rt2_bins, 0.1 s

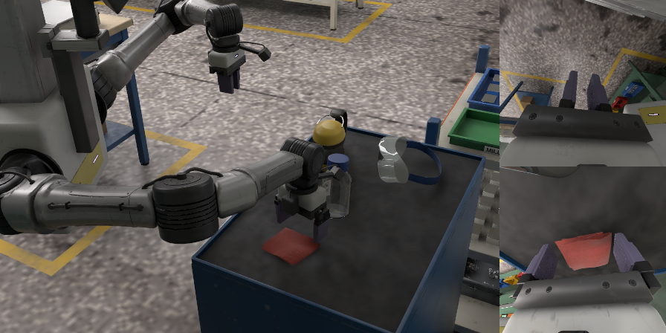R 581 -70 38, 0 0 -100, 77 -64 0, 94. L 391 289 205, 0 0 -100, -40 -92 0, 20. Base. Camera 604 -1106 863, -10 83 -54, 99 9 -5

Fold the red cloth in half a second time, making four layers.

0 128 129 128 128 128 128 0 128 128 128 128 128 128 201 128 128 128
